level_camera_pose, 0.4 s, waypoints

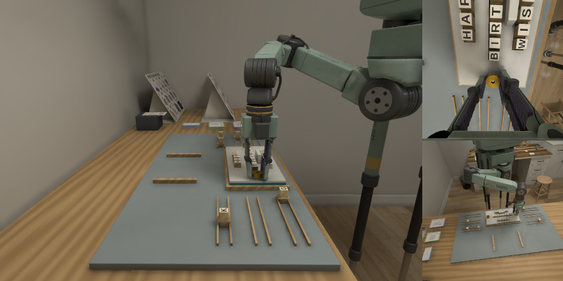R 115 280 633, 0 100 0, 100 0 1, 26. Base. Camera 340, 0 30 95, 100 2 0
R529570408500600500600500501026 B500500500

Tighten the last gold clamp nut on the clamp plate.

R529570408500600500600500502036
